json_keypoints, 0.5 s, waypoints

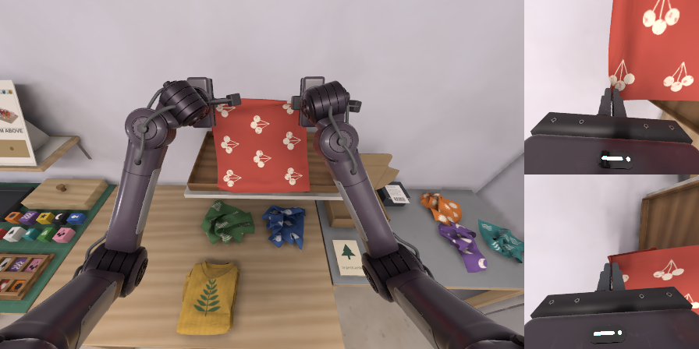R 694 -116 1393, 91 1 -42, -42 -1 -91, 2. L 692 141 1392, 91 -4 -42, -42 -1 -91, 2. Base. Head 0 45. Camera 139 0 1657, 70 0 -71, 0 -100 0
{"right": {"points": [585.1, -117.3, 1443.4, 698.6, -116.1, 1402.8, 689.2, -116.3, 1382.7]}, "left": {"points": [583.3, 145.8, 1442.6, 687.4, 140.9, 1382.1, 696.8, 141.0, 1402.3]}, "base": [0.0, 0.0, 0.000], "head": [0.000, 0.784]}

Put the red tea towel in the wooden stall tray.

{"right": {"points": [719.7, -116.1, 1368.0, 826.4, -115.0, 1312.3, 815.7, -115.2, 1295.4]}, "left": {"points": [717.5, 147.5, 1368.5, 813.4, 141.9, 1296.0, 824.1, 142.1, 1312.9]}, "base": [-0.1, 0.0, 0.000]}
